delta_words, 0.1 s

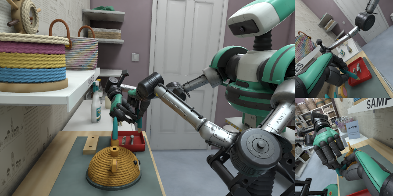R -40 263 829, 76 59 -29, -36 1 -93, 0, tips 16 40 124, 24 54 126, 6 56 125, -10 43 56, -22 42 51. L -20 236 819, -16 92 35, 19 38 -91, 7, tips 15 -32 124, 24 -54 125, 6 -54 125, -10 -40 64, -21 -39 58. Base. Camera 443, 1 21 98, 100 -5 0

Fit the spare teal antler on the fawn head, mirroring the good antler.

R right 0 close 1t500503499i500498499m500499499r500500500l500500500 L right 0 close 7t501493499i499504499m500504498r500500497l501499497
